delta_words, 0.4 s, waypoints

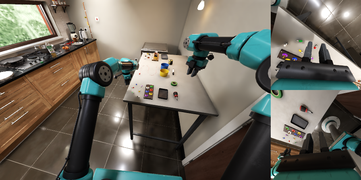R 367 323 536, 0 100 0, 49 0 -87, 20. L -78 529 714, 0 100 -1, -30 1 95, 23. Camera 615, 0 66 75, 100 0 0

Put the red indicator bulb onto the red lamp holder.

R right 0 ccw 33 L right 30 down 44 away 18 cw 15
